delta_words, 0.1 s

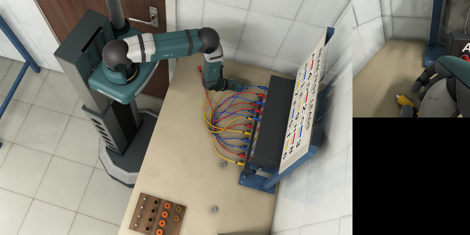R 322 1580 844, 30 77 57, 89 0 -46, 14, tips 17 26 106, 17 68 107, 6 44 74. Base. Camera 2420, 0 93 38, 100 1 0

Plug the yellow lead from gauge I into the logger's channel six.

R right 4 down 16 away 4 tipaway 0 close 7t501505500i501495500m500500500 B500500500
